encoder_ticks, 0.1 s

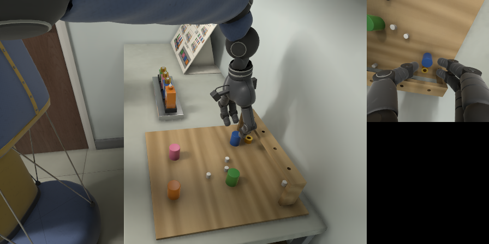R joints 117 18 -114 89 -68 19 45, 874 -10 82, 15 7 -99, -44 90 0, 43, tips 0 -33 176, 15 32 178, -15 33 178. Torso joints 535. Base. Camera 739 -586 531, -4 78 -62, 99 9 5
3379,2255,746,3063,1278,2259,2566,43,0,-33,176,15,32,178,-15,33,178,535,0,0,2048

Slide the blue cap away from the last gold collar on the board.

3377,2255,746,3065,1278,2253,2572,44,0,-34,176,15,32,178,-15,33,178,535,0,0,2048
